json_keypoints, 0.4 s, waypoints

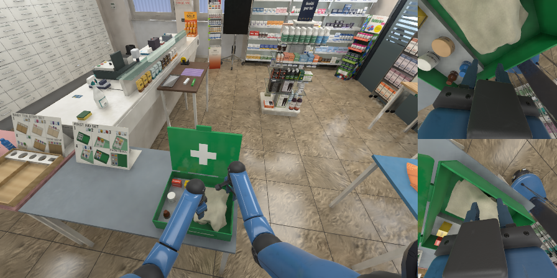R 555 -165 920, 0 0 -100, -87 -50 0, 42. L 474 18 923, 1 0 -100, -87 -50 -1, 42. Base. Camera 111 -8 1748, 73 -6 -68, -8 -100 0
{"right": {"points": [554.6, -165.6, 1039.9, 581.9, -150.0, 920.0, 528.4, -181.0, 919.7]}, "left": {"points": [473.8, 17.2, 1042.6, 447.6, 2.1, 922.4, 501.2, 33.0, 922.7]}, "base": [0.0, 0.0, 0.000]}

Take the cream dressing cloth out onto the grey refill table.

{"right": {"points": [555.9, -164.7, 1039.3, 583.0, -149.1, 919.4, 529.5, -180.2, 919.2]}, "left": {"points": [475.1, 18.1, 1041.9, 448.7, 2.9, 921.8, 502.3, 33.9, 922.1]}, "base": [-19.8, -33.5, 0.074]}
